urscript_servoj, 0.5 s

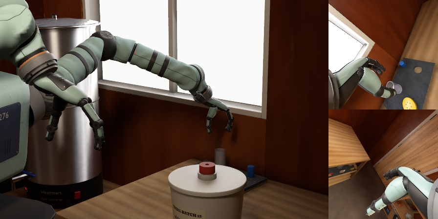R joints 113 73 -61 127 -129 116 -137, 415 -137 386, 0 0 -100, 100 0 0, 81, tips 13 -10 103, 18 89 104, 3 90 105. L joints 58 114 -81 81 105 -39 46, 400 712 173, -1 0 -100, -72 -69 1, 53, tips 13 -6 105, 18 -72 106, 3 -72 105. Torso joints 220. Base. Camera 889 -842 638, -39 89 -24, 92 40 -2
servoj([1.9754, 1.2654, -1.0597, 2.2209, -2.2541, 2.0171, -2.3983]) # right
rq_move(0) # right
set_thumb([0.013, -0.010, 0.103]) # right
set_index([0.018, 0.089, 0.104]) # right
set_middle([0.003, 0.090, 0.105]) # right
servoj([1.0173, 1.9857, -1.4124, 1.4190, 1.8286, -0.6732, 0.8111]) # left
rq_move(88) # left
set_thumb([0.013, -0.006, 0.105]) # left
set_index([0.018, -0.072, 0.106]) # left
set_middle([0.003, -0.072, 0.105]) # left
set_torso([0.220])
set_base([0.000, 0.000, 0.0000])

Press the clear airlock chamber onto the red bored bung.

servoj([1.9748, 1.2678, -1.0588, 2.2220, -2.2530, 2.0169, -2.3991]) # right
servoj([0.9261, 1.8573, -1.4895, 1.1831, 2.0490, -0.5124, 0.5217]) # left
rq_move(87) # left
set_thumb([0.013, -0.007, 0.105]) # left
set_base([0.000, 0.000, 0.0002])
